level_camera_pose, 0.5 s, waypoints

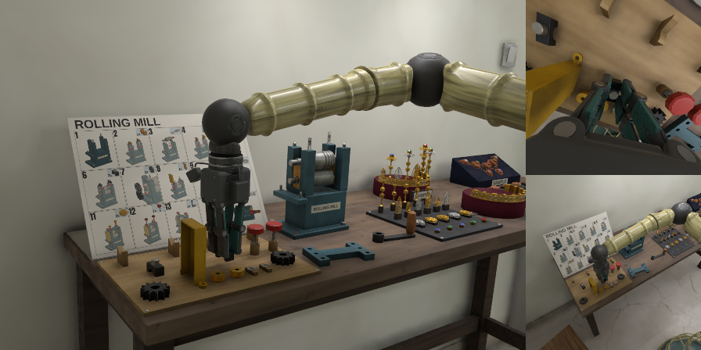R -59 353 972, 1 100 0, 73 -1 68, 18. Base. Camera 400, 1 22 98, 100 -4 0
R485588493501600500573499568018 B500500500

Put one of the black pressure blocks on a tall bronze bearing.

R488554497501600500573500568000
